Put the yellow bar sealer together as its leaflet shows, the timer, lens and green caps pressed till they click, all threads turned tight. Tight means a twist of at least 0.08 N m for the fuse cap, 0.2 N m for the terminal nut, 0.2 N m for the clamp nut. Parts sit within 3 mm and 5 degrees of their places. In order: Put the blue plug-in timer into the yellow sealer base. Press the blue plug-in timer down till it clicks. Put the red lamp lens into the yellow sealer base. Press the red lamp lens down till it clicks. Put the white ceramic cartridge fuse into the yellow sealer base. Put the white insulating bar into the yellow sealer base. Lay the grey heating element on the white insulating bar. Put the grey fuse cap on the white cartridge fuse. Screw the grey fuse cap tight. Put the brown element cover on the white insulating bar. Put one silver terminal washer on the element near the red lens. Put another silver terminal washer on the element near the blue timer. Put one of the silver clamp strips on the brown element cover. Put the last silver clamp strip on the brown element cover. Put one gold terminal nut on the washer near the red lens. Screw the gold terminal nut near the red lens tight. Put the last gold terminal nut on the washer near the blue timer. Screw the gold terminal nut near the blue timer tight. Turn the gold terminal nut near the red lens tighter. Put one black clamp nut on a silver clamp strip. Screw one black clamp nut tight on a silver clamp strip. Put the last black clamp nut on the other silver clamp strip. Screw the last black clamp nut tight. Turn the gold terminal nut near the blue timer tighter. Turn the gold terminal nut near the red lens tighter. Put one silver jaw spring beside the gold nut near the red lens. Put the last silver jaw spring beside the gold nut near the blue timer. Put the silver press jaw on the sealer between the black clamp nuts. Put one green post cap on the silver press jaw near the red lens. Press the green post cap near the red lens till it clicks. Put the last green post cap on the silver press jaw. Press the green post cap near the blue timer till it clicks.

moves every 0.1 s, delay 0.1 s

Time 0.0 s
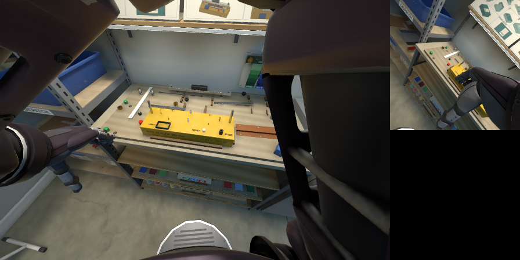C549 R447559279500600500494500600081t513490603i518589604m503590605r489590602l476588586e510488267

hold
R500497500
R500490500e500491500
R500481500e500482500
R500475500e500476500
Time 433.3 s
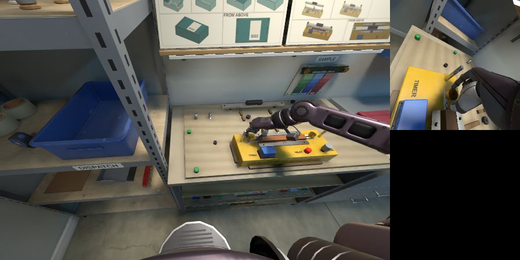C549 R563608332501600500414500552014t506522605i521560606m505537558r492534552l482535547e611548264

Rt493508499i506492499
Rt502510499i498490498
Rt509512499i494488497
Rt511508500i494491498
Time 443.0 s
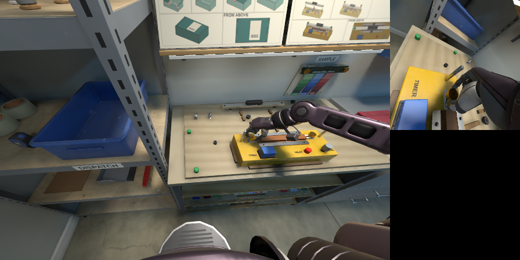C549 R563608332501600500414500552015t508522605i518561606m505537558r492534552l482535547e611549264

Rt494508499i507492499
Rt503510499i499490498
Rt509512498i493488497
Rt511508500
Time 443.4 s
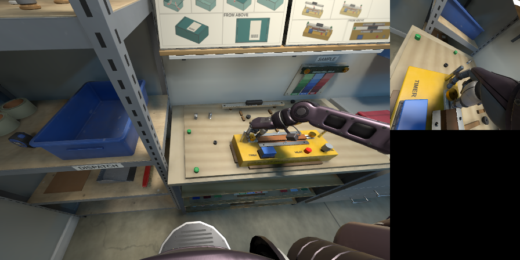C549 R563608332501600500414500552002t500530604i527551605m505537558r492534552l482535547e611549263

hold
Rt510507499i495492497
Rt510508498i494492497
Rt511508497
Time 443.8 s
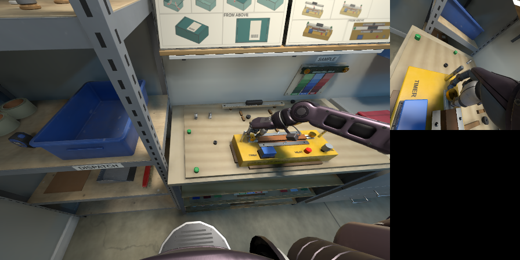C549 R563608332501600500414500552003t502529605i524552605m505537558r492534552l482535547e611549263

Rt512509497i494491497
Rt512510496i494491496
Rt511511496i494490496
Rt510512496
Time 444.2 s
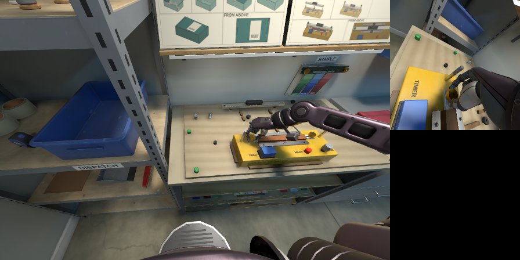C549 R563608332501600500414500552009t508526605i518556606m505537558r492534552l482535547e611549263

Rt505500500i496500500
Rt503498500i498502500
Rt502496500i499504500
Rt499496500i501503500
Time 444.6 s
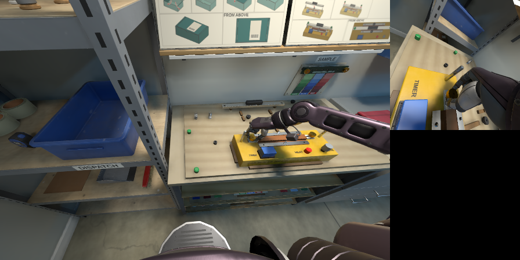C549 R563608332501600500414500552012t514523605i513558606m505537558r492534552l482535547e611549264

Rt493498500i507501500
Rt487503500i512497500
Rt485507500i514494500
Rt490508500i509493500
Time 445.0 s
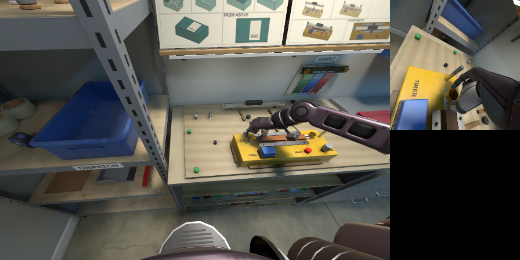C549 R563608332501600500414500552014t505522605i522559606m505537558r492534552l482535547e611549263

Rt499509499i502491499
Rt507512499i495489498
Rt510512498i493488496
Rt510507499i494492497
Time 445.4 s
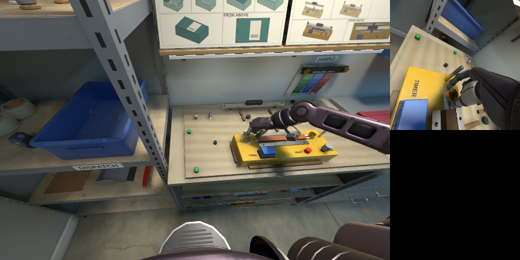C549 R563608332501600500415500552002t500530605i526551605m505537558r492534552l482535547e611549263

Rt510507499
Rt510507498i494492497
Rt511508498i494492497
Rt512508497i494492496
